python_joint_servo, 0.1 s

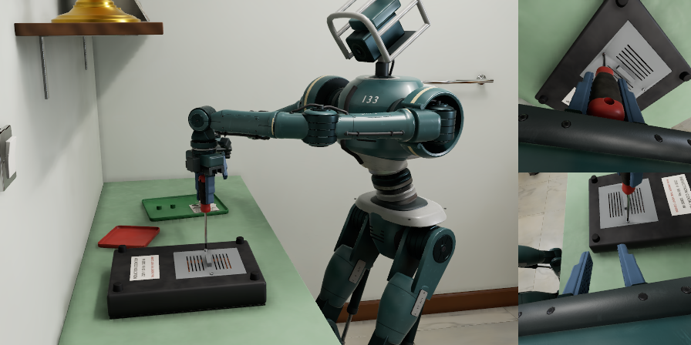R joints 34 65 -30 110 -72 67 -48, 447 -218 230, 20 74 -64, 97 -25 2, 36. L joints 91 -13 -89 39 -90 91 -119, 551 -81 213, 1 1 -100, -15 99 0, 31. Torso joints 412. Base. Camera 1179 1267 659, -49 -83 -25, -86 51 -1
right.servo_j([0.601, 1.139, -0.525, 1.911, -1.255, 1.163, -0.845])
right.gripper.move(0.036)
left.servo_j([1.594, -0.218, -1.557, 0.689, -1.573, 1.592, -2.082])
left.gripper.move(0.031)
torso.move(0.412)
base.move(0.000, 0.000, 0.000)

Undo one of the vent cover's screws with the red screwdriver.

left.servo_j([1.582, -0.217, -1.563, 0.692, -1.576, 1.580, -2.280])
left.gripper.move(0.000)
